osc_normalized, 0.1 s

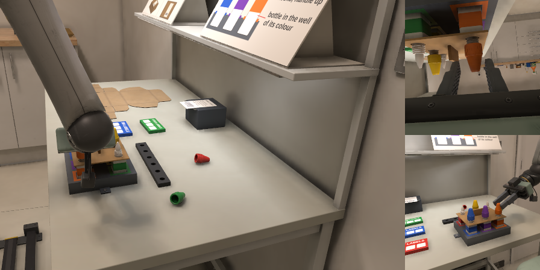R 339 91 115, -1 87 -50, -100 0 2, 37. Base. Camera 292 -695 465, 37 84 -39, 92 -38 5

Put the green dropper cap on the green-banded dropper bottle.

[0.065, -0.045, 0.077, -0.123, 0.092, -0.030, 0.33, 0.000, 0.000, 0.000]
